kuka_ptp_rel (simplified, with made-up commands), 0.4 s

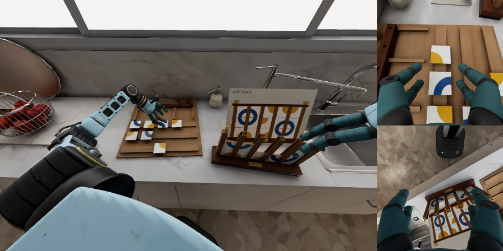R joints -37 135 68 110 -50 94 150, 380 -158 1307, 0 0 -100, 0 100 0, 112, tips 19 -66 131, 19 66 131, -19 66 131, -19 -66 131. L joints 7 58 2 78 93 -78 19, 489 442 1007, 35 -51 -79, -83 -56 0, 67, tips 18 41 131, 19 -42 131, -19 -41 131, -19 41 131. Torso joints 834. Base. Head 32 49. Camera 120 42 1531, 56 34 -75, 52 -85 0

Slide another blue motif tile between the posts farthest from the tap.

L: PTP_REL {A1 1.36, A2 -2.74, A3 -2.46, A4 -3.62, A5 -1.56, A6 1.49, A7 -3.42}
L: GRIP(66.4)
